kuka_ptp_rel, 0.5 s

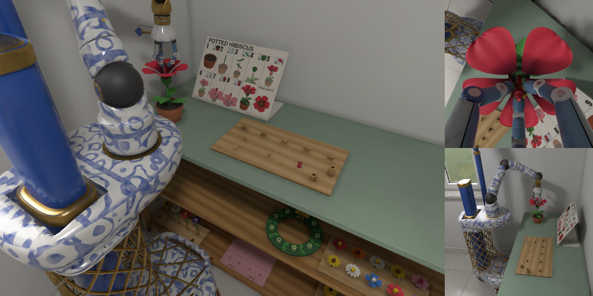R joints -73 42 -64 100 44 68 -9, 458 231 253, -4 5 -100, 100 7 -4, 15, tips 0 -16 146, 14 8 146, -13 7 146. Torso joints 582. Camera -336 -548 669, 67 43 -61, 54 -84 0

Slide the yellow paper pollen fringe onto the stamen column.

PTP_REL {A1 0.13, A2 0.05, A3 0.08, A4 -0.22, A5 -0.08, A6 0.30, A7 0.11}
GRIP(21.7)
SET_thumb({thumb_x 0.0, thumb_y -10.0, thumb_z 3.2})
SET_index({index_x 10.9, index_y 6.2, index_z 4.1})
SET_middle({middle_x -10.7, middle_y 5.5, middle_z 4.1})
